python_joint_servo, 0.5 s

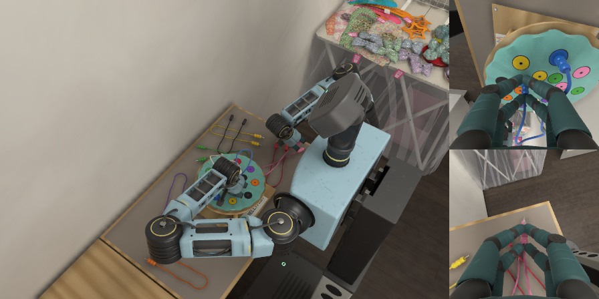R joints 60 61 -94 130 -122 112 88, 284 -312 97, -16 -55 -82, -96 27 0, 0, tips 19 -5 132, 19 6 133, -19 8 133, -19 -9 133. L joints 91 46 -108 133 -106 57 100, 332 42 152, 6 -34 -94, 99 17 0, 0, tips 19 3 131, 19 -7 132, -19 -4 132, -19 8 132. Torso joints 752. Base. Camera -92 681 1360, 36 -49 -79, -80 -60 0
right.servo_j([1.053, 1.071, -1.634, 2.268, -2.122, 1.951, 1.539])
right.gripper.move(0.000)
right.move_thumb(0.019, -0.005, 0.132)
right.move_index(0.019, 0.006, 0.133)
right.move_middle(-0.019, 0.008, 0.133)
right.move_ring(-0.019, -0.009, 0.133)
left.servo_j([1.582, 0.795, -1.887, 2.320, -1.847, 0.990, 1.747])
left.gripper.move(0.000)
left.move_thumb(0.019, 0.003, 0.131)
left.move_index(0.019, -0.007, 0.132)
left.move_middle(-0.019, -0.004, 0.132)
left.move_ring(-0.019, 0.008, 0.132)
torso.move(0.752)
base.move(0.000, 0.000, 0.000)

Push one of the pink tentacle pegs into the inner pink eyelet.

right.servo_j([1.130, 1.091, -1.613, 2.313, -2.082, 1.965, 1.458])
right.move_thumb(0.019, 0.019, 0.118)
right.move_index(0.019, -0.030, 0.108)
right.move_middle(-0.019, -0.027, 0.109)
right.move_ring(-0.019, 0.027, 0.108)
left.servo_j([1.580, 0.794, -1.891, 2.317, -1.849, 0.995, 1.748])
left.move_thumb(0.019, -0.020, 0.117)
left.move_index(0.019, 0.027, 0.109)
left.move_middle(-0.019, 0.028, 0.110)
left.move_ring(-0.019, -0.024, 0.111)
